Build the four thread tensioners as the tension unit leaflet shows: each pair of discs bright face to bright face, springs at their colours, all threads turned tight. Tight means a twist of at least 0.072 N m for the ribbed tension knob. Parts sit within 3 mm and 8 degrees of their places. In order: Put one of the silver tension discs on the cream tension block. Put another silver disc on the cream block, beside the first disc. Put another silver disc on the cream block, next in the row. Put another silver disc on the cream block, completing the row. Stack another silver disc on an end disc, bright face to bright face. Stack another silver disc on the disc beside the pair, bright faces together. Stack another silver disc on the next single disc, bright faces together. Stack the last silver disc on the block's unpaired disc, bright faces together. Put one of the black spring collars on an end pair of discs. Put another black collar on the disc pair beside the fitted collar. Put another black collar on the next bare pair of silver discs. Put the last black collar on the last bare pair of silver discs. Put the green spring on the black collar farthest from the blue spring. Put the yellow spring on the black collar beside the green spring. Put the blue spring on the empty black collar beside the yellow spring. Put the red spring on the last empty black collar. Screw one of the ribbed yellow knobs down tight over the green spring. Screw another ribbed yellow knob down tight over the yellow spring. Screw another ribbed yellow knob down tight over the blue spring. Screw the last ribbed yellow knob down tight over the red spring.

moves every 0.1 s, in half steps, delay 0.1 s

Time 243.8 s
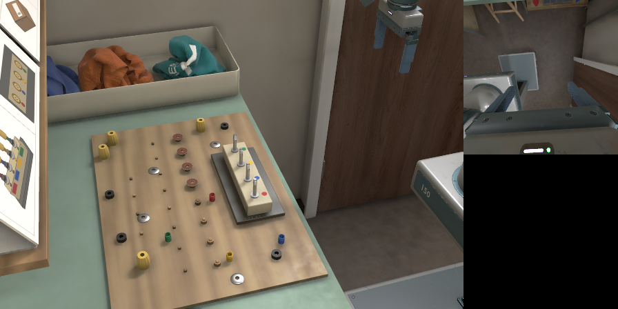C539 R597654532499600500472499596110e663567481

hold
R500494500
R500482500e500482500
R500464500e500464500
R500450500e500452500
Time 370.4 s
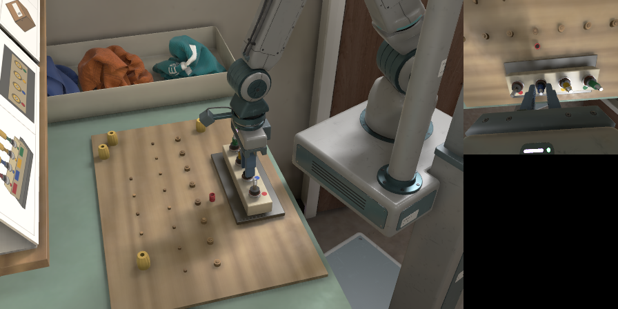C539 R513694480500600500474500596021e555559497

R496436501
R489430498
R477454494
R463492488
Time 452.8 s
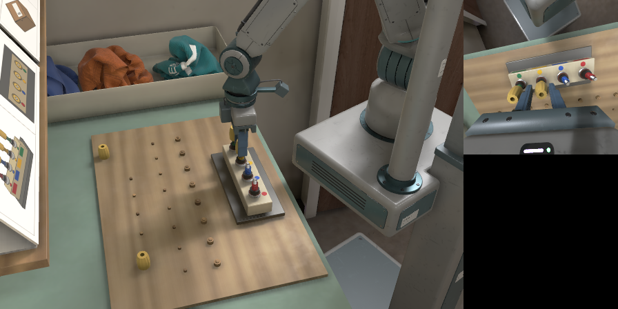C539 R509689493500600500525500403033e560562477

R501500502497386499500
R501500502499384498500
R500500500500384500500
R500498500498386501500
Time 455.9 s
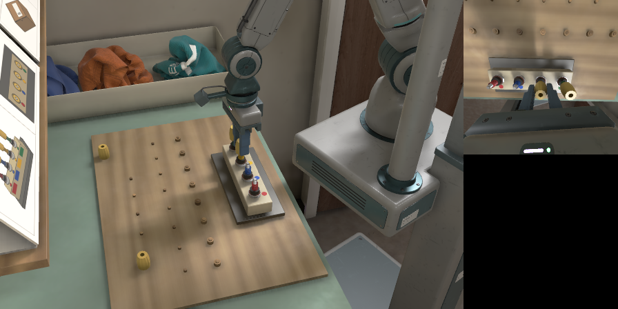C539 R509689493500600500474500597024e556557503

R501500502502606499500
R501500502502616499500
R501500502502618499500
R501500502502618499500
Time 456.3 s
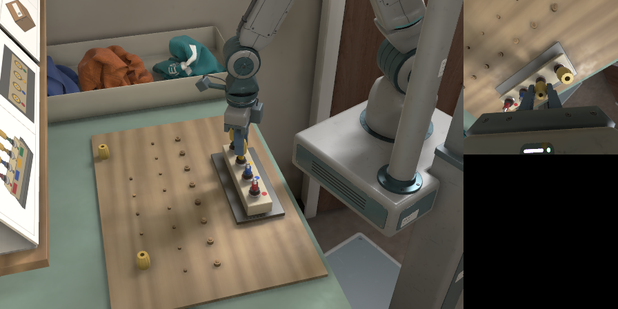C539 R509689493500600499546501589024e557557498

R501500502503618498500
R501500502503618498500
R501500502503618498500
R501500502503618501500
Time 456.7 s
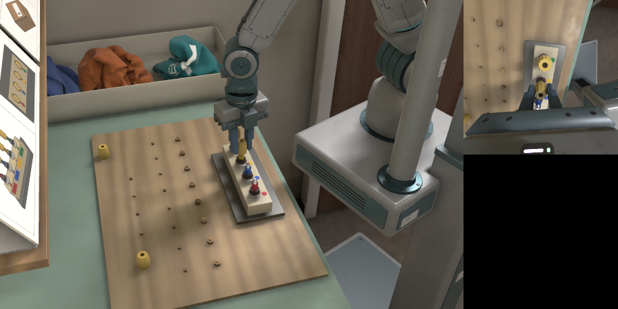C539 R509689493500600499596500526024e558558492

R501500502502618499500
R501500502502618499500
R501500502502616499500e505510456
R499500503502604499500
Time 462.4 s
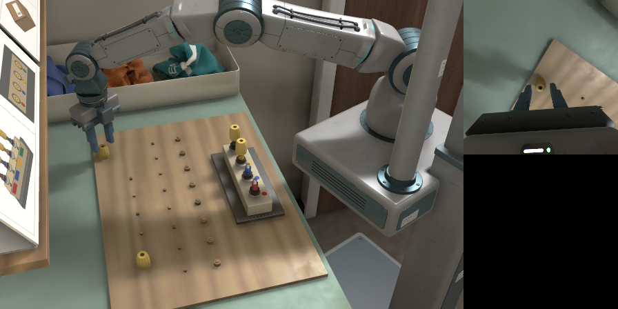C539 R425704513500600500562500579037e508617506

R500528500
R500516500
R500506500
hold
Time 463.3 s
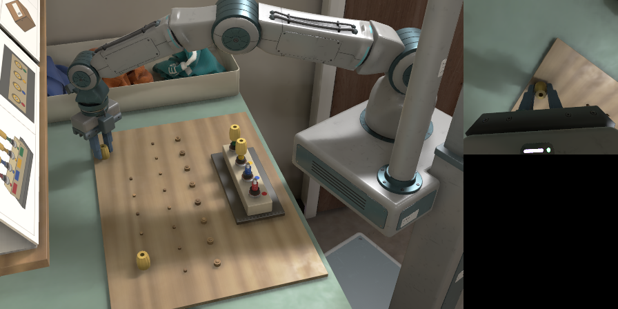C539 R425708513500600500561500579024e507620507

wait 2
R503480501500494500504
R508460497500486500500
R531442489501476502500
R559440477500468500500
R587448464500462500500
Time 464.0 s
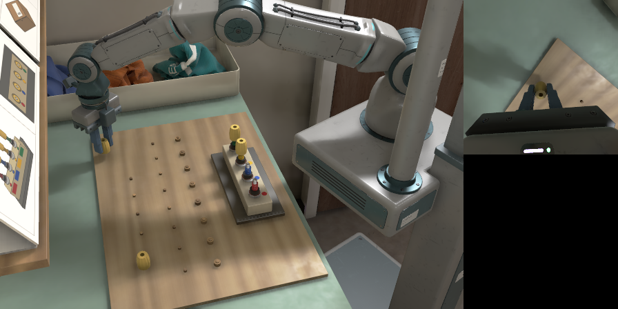C539 R429701512499600500551500586024e512606505

R603462460499460498500
R609474459500460500500
R609474459500462500500
R611474458499462498500
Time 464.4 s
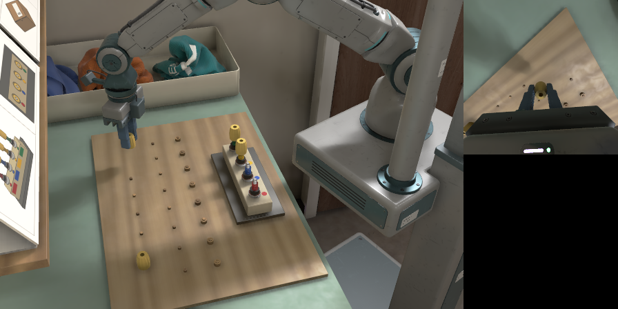C539 R449693504499600500526500597024e525584502

R611474458501460497500e567426485
R611476460501460497500
R609476459500462500500
R609476459499462498500
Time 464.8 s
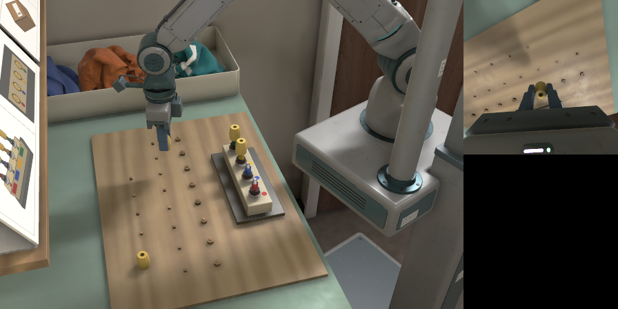C539 R472688496499600500498500600024e539570500

R609476459499462498500
R609476459501462497500
R608476460500462500500
R603480463500460500500
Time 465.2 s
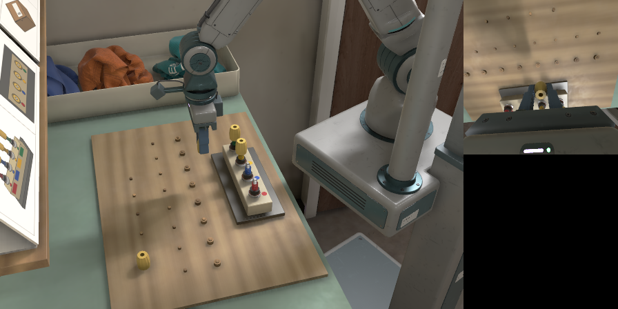C539 R494684488500600500472500596024e554559499

R594486464500460500500
R571496472501462497500
R550506481501464497500
R527514490499468498500
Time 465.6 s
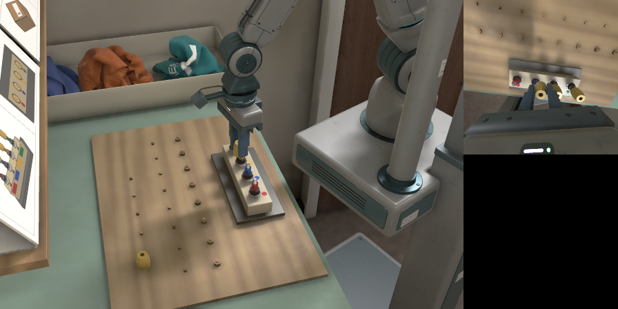C539 R511682481500600500447500585024e563555499

R514516496500476500500
R503512498500488500500
R500510500
hold
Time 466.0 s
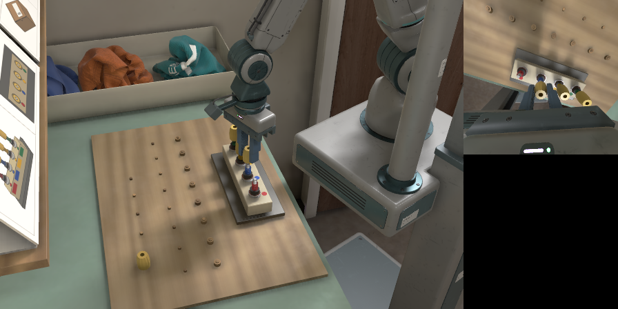C539 R513685480500600500436500576024e561555499

hold
hold
R500502500
R498506501
R498508501
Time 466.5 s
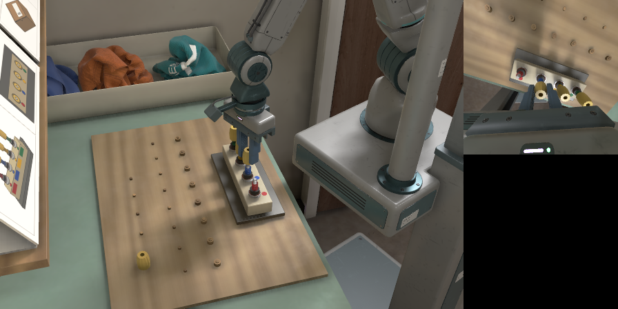C539 R513685480500600500436500577024e560556499

R498508501
R500508500
R502508499
R500506500
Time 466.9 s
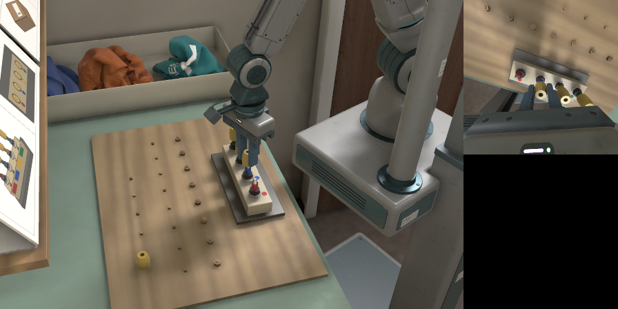C539 R513687480500600500436500577024e559556499

R501504502500506500500
R501502502500534500500
R501502502500568500500
R501502502500596500500
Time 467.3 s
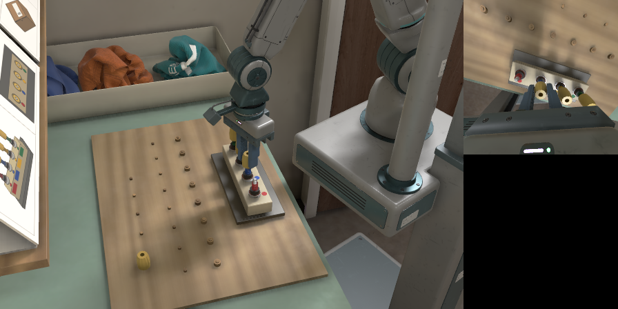C539 R513688480500600500448500585024e559557497

R501502502500612500500e510502467
R501502502502618499500
R501502502502620499500
R501502502502620499500
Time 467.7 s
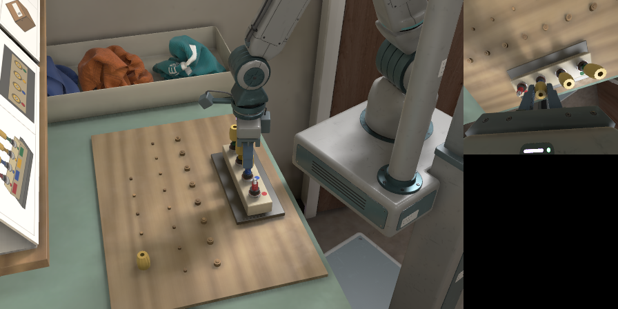C539 R513688480500600499521501598024e561557492

R501502502503620501500
R501502502503620501500
R501502502502620499500
R501502502502620499500
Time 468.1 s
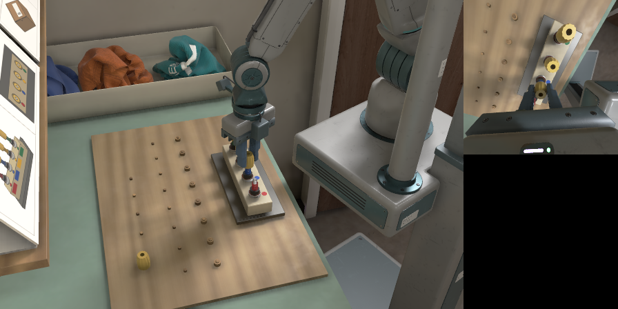C539 R513688480499600499587501550024e563557486

R501502502502620499500
R501502502502620499500
R501502502502620499500
R501502502502620499500
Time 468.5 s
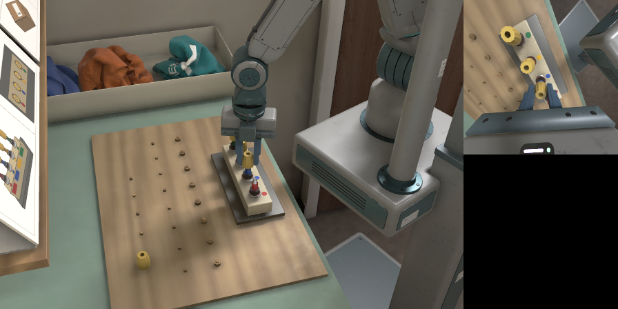C539 R513688480499600499595500469024e565558480

R501502502502616499500e510514453
R501502502502604499500
R501502502502586499500
R501502502502558499500
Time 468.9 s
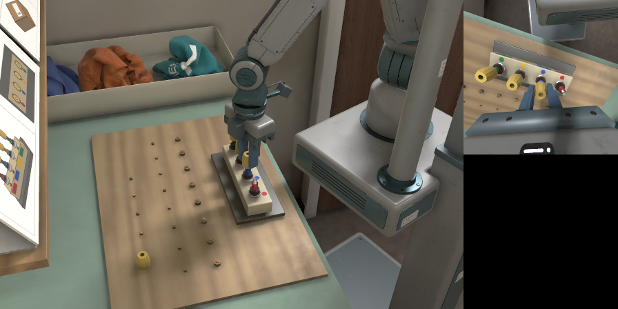C539 R513688480500600499548500412024e567560472

R499502503502532499510
R499502503500512500509
R500502500500504500500
hold
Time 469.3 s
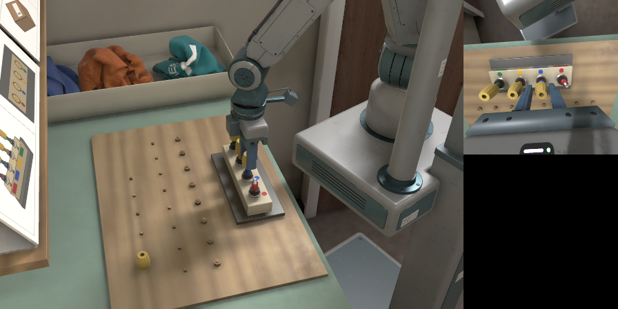C539 R513688480500600499528499404033e567561471

hold
hold
hold
hold
R501498502500472500500
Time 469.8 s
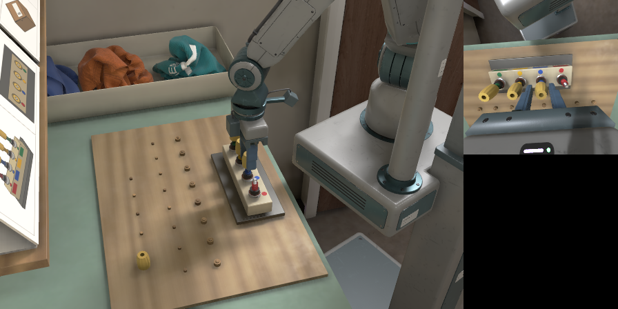C539 R513688480500600500528500404033e567561470

R501500502500442500500
R500500500500412500500
R499500498500396500500
R500498500500386500500
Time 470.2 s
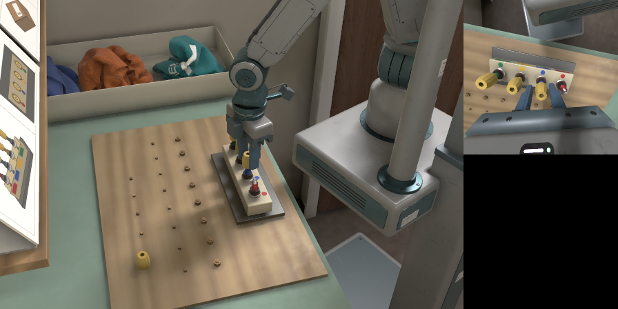C539 R513688480500600500567500425033e566559476

R500498500497384499500
R500500500497384499500
R500500500499384498500
R500500500500382500500
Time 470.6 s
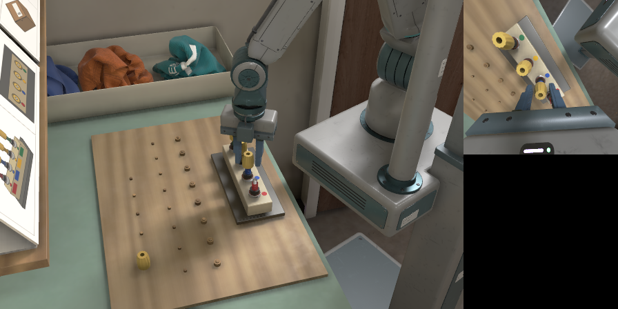C539 R513688480500600500599500486033e564558482

R500500500498382501500
R500500500497384499500
R500500500499384498500e492498524
R500498500500384500500
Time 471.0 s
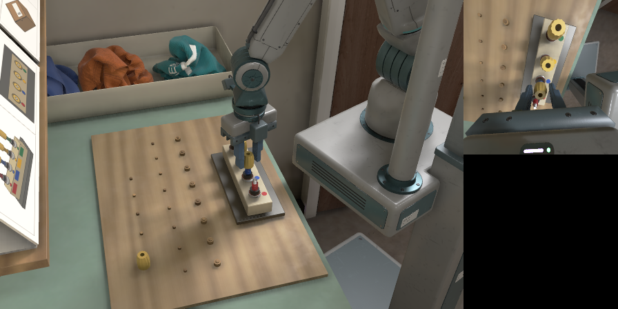C539 R513688480500600500571500571033e561557489

R502500499500384500500
R501500502497384499500
R500500500497384499500
R500500500500384500500
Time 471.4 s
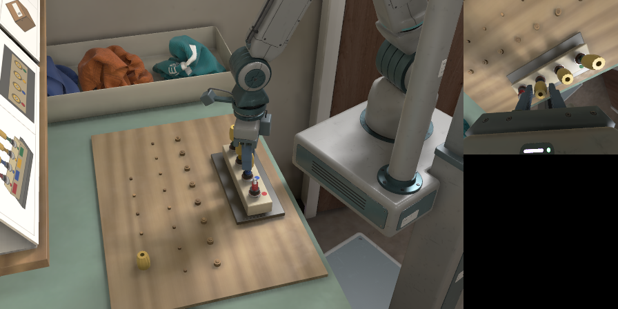C539 R513688480500600500497500600033e560557495

R500500500500384500500
R500500500500384500500
R500500500497384499500e492500524
R502500499497384499500
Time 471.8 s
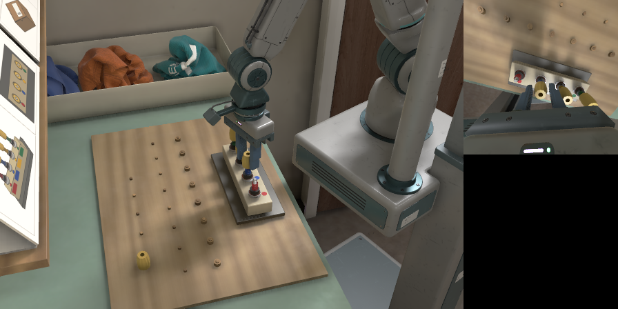C539 R513688480500600500432500574033e558557499

R500500500498384501500
R498498501498382501500
R501498502500382500500
R500500500500384500500
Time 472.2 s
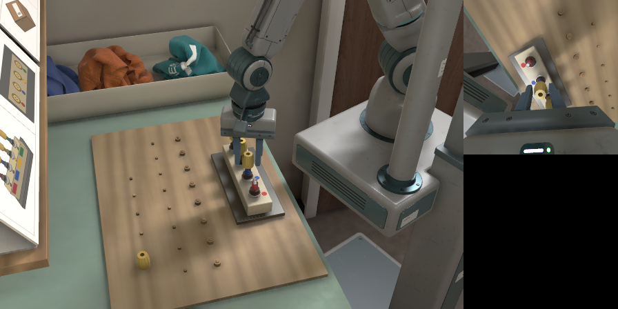C539 R513688480500600500400500501033e557557505

R500500500498384501500
R500500500498384501500
R501500502498386501500e492506527
R502500499500402500500
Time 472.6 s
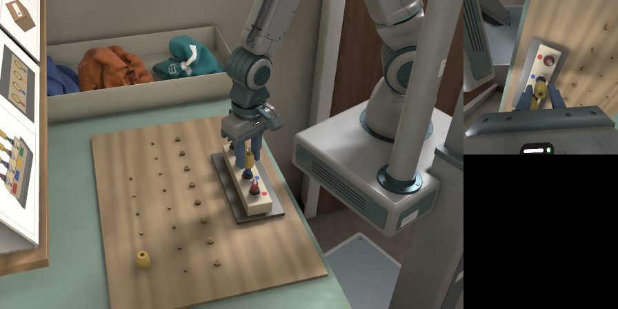C539 R513688480499600500439500421033e554559513

R502500499500424500500
R500500500500456500500
hold
hold
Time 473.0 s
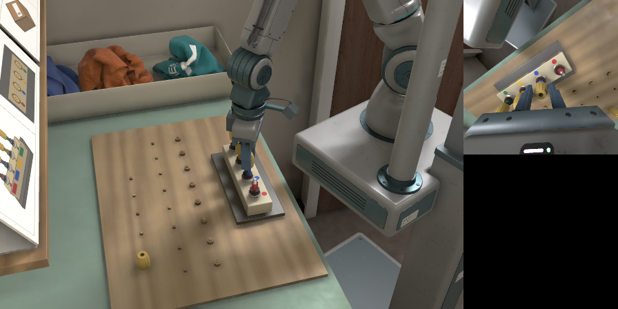C539 R513688480500600500480500402033e553560515

R500498500500500500484
hold
hold
hold
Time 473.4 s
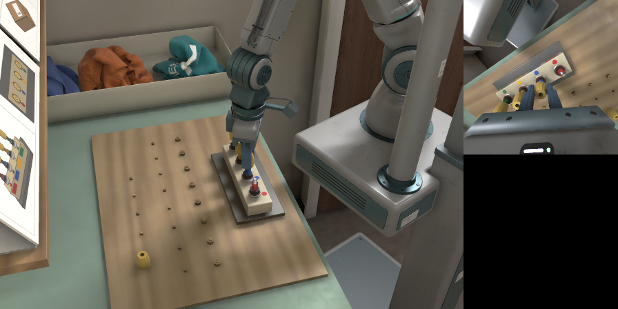C539 R513688480499600500480500402024e553560515

hold
R500500500498500501504
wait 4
R500500500500528500500
R500500500500558500500
R500500500500586500500
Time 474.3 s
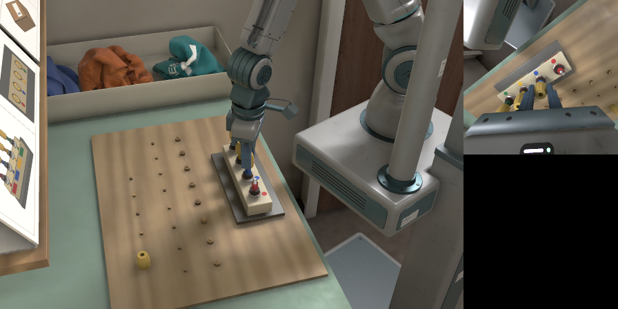C539 R513688480500600500469500405024e553559515

R500500500500602500500
R500500500502612499500
R501500502502614499500
R501500502502616499500
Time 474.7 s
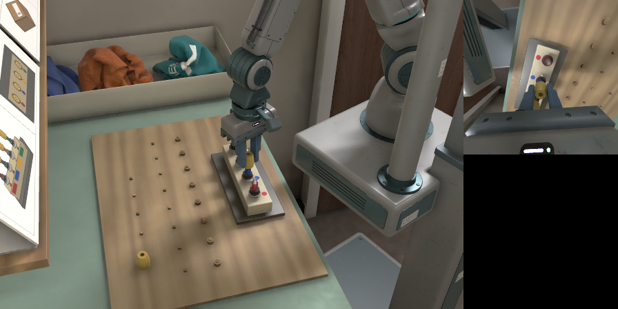C539 R513688480499600500409499458024e556558508

R501500502502616499500
R501500502502614499500
R501500502502614499500
R501500502502614499500
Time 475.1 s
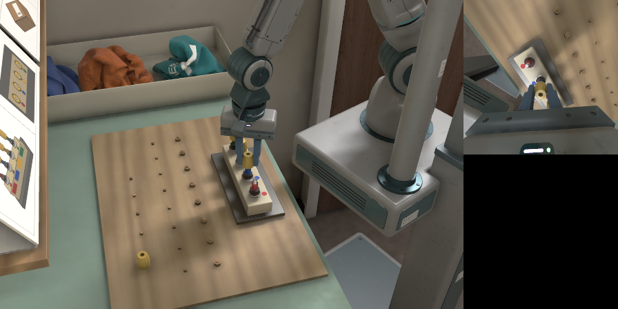C539 R513688480499600500407499536024e557557502

R501500502502616499500e508498466
R501500502502616499500
R501500502502614499500
R501502502502614499500
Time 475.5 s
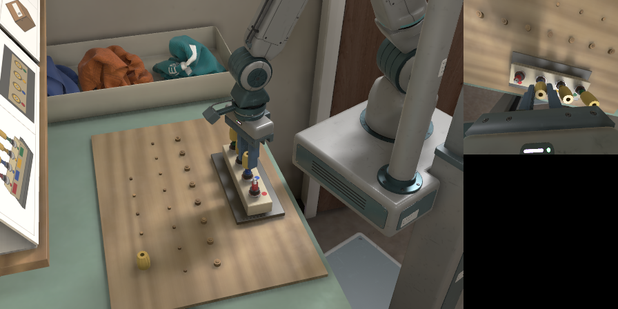C539 R513688480499600500461500592024e559557496

R501502502502614499500
R501502502502614499500
R501502502502614499500
R501502502502616499500
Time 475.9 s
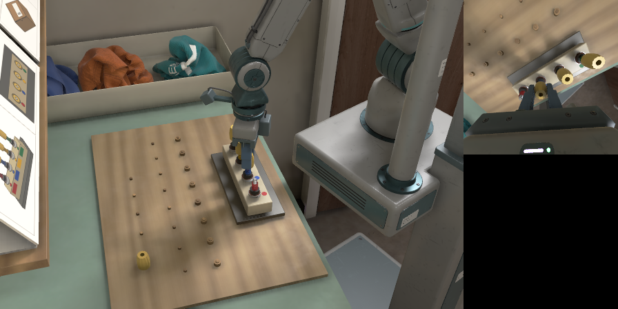C539 R513688480499600500539501592024e561557491

R501502502502616499500
R501502502502614499500
R501502502502614499500
R501502502502614499500e511508459
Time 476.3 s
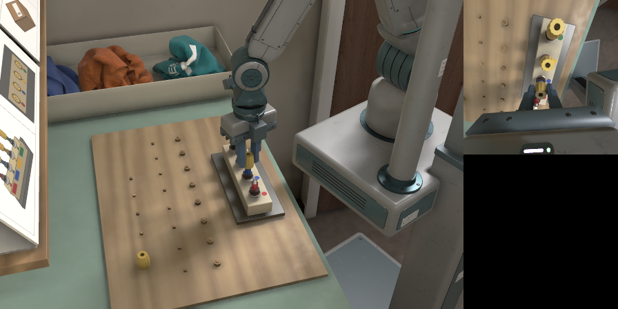C539 R513688480499600499589501545024e562557487

R501502502502616499500
R501502502502616499500
R501502502502614499500
R499502503502614499500
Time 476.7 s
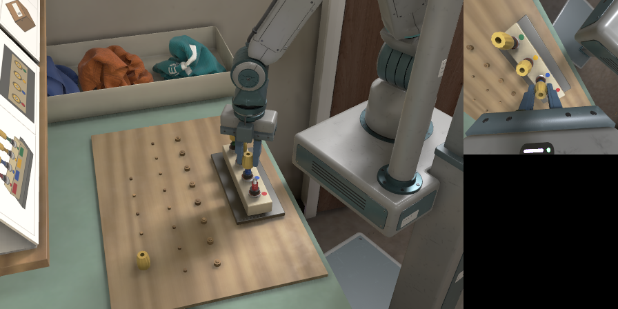C539 R513688480499600499590501457024e565559478

R499502503502612499500
R499502503502600499500
R499502503502584499500
R499502503502556499500
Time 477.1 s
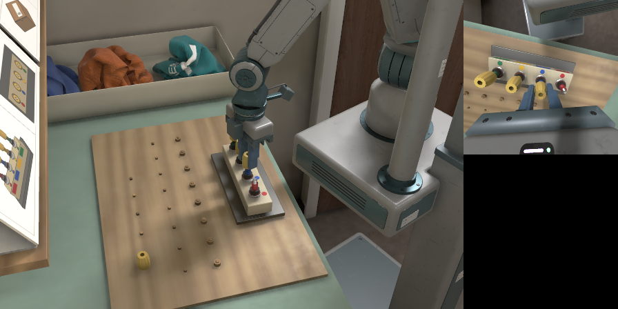C539 R513688480499600499541500409024e567561472

R499502503502530499510
R499500503500510500509
R500500500500502500500
hold
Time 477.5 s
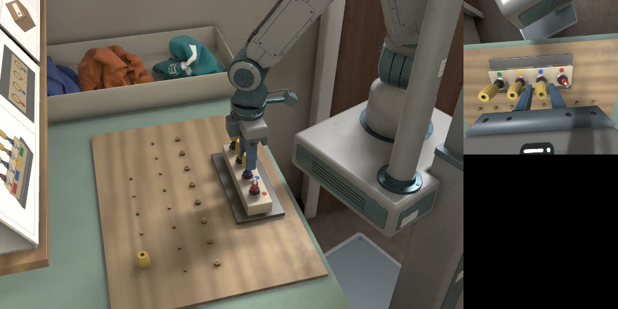C539 R513688480500600499528499404033e567561471

hold
hold
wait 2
R500500500500472500500
R500500500500442500500
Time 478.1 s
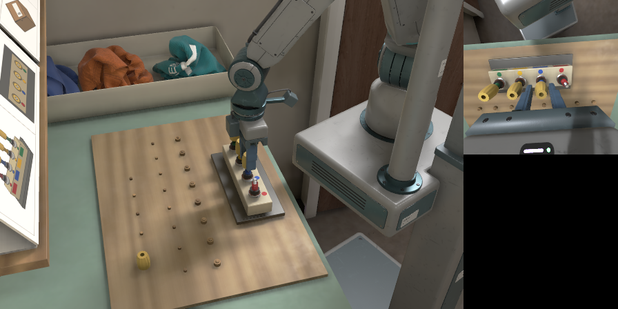C539 R513689480500600500529500404033e567561471

R500500500500414500500
R501500502500396500500
R501500502499386498500
R500500500499384498500
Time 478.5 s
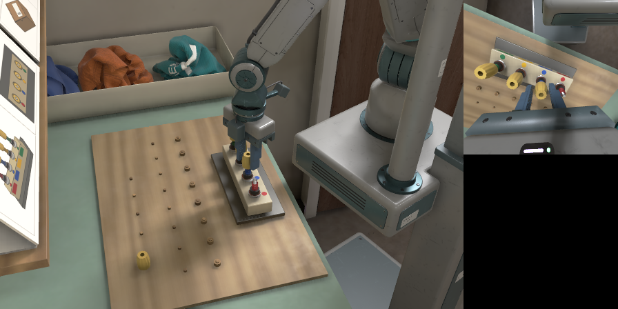C539 R513689480500600500580500440033e565559478

R500498500497384499500
R502500499498384501500
R500500500498384501500
R500500500500384500500e492496524
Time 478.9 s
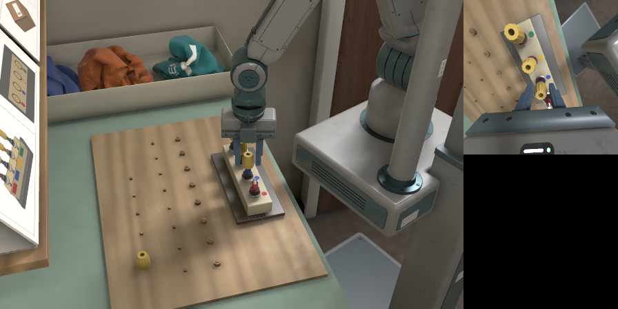C539 R513689480499600500599501517033e563558485

R500500500499384498500
R500500500499384498500
R500500500497384499500
R500498500498384501500
